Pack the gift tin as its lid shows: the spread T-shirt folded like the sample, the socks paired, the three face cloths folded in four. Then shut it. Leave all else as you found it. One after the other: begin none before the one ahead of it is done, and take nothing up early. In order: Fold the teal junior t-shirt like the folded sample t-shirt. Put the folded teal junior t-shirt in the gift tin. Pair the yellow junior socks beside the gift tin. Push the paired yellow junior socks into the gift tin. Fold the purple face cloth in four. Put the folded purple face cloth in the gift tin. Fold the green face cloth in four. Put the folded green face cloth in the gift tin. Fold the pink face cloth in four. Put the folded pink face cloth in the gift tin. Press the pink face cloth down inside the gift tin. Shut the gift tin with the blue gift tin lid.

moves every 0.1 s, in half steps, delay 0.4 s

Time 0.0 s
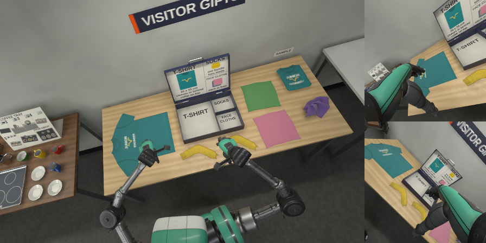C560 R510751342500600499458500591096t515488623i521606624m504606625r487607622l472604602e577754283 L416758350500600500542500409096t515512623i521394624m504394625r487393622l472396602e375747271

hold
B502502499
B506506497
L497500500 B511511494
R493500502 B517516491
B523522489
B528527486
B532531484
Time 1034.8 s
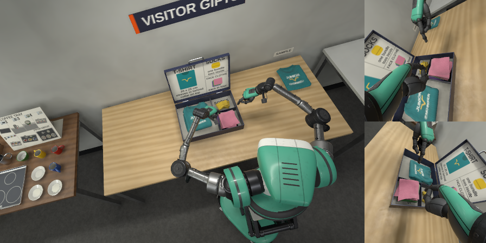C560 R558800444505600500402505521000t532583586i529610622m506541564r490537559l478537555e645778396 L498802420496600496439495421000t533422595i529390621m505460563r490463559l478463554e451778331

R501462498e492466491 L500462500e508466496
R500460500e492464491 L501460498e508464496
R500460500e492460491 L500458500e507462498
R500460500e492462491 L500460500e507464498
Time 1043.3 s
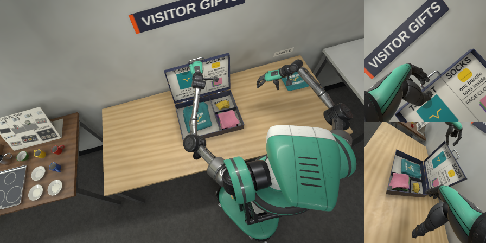C560 R588778455501600500404501528096t515488623i521606624m504606626r488607621l472604603e660757387 L481752487491579560504561421026t515473624i524433625m506432625r490460566l478461560e476753359

R513504500 L495492522510492498500
R510502501 L496496515507494498500
L496496507
L500498503
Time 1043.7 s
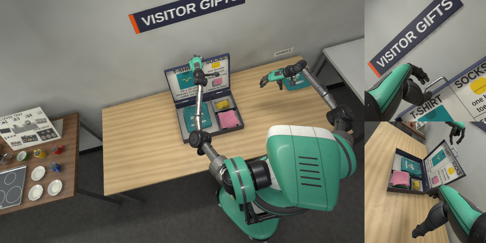C560 R593780456500600500404500530096t515488623i521606624m504606626r488607621l472604603e662757385 L479749495487574566513568428026t515473624i524433625m506432625r490460566l478461560e483752364

hold
hold
L499502502t500499500
L499504504t501492498i500504499m500503499r500500499l501500499
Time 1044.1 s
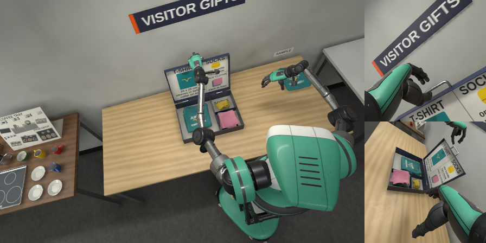C560 R595780456500600500404500530096t515488623i521606624m504606626r488607621l472604603e663757385 L479748498485571569516570431026t515473624i524433625m506432625r490460566l478461560e486751366

L499506507t500498500i500501500m500501500r499500500l501500500
L499506510t500492498i499504499m500504499r500500498l500500498
L497510513t501487496i499506498m500507498r500500497l500500497
L497510513t500501500i500499500m500500501r500500501l500500501
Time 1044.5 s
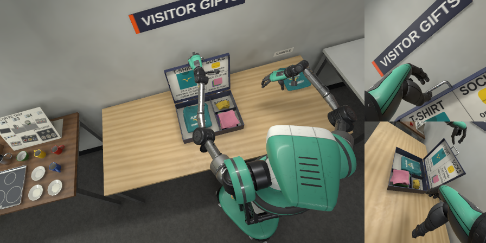C560 R595780456500600500404500530096t515488623i521606624m504606626r488607621l472604603e663757385 L479749499485571569516570431023t515471624i524434625m506433625r490460566l479461560e486751366

L496512515t500499500i500501500m500501500r500499500l501500500
L497510516t499510504i501496502m500496502r500500502l500500502
L498512514t499507502
L498510514
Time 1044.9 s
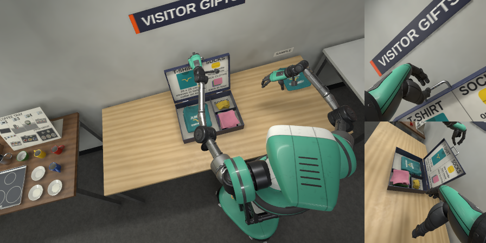C560 R595780456500600500404500530096t515488623i521606624m504606626r488607621l472604603e663757385 L478751501485571569516570431008t516461621i523438624m506438624r490460564l479461558e489749368

L496512515
L496510515
L498510512
L499506510
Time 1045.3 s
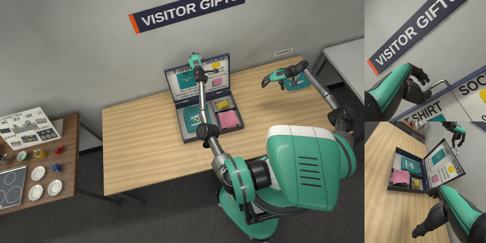C560 R595780456500600500404500530096t515488623i521606624m504606626r488607621l472604603e663757385 L477754504485571569516570431021t515471624i524435626m506435626r490460566l478461560e493745371

L499502504502498501500
L499500502
L496504499
hold
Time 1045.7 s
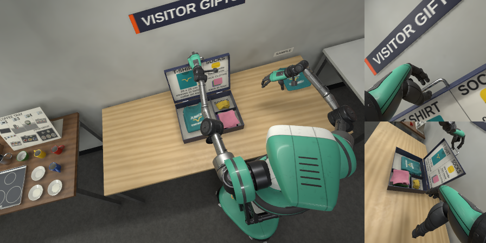C560 R595781456501600500404501530096t515488623i521606624m504606626r488607621l472604603e663757385 L477756507485571569516570431022t515472624i524435626m506435626r490460566l478461560e500738374

hold
hold
Lt500497500i500503500m500503500
L503502500t500495500i500506500m500506500
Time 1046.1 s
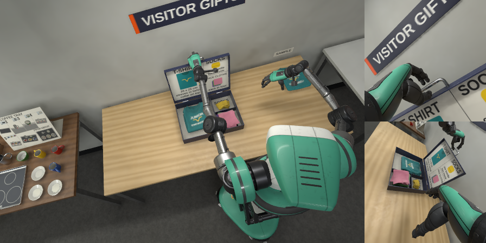C560 R595780456500600500404500530096t515488623i521606624m504606626r488607621l472604603e663757385 L476756507484570569516571431022t515472624i524435626m506435626r490460566l478461560e501737374

Li500506500
Lt500496500i500506500m500506500
Lt500496500m500501499
Lt500496500i500501499m500500499
Lt500496500
Lt500496500
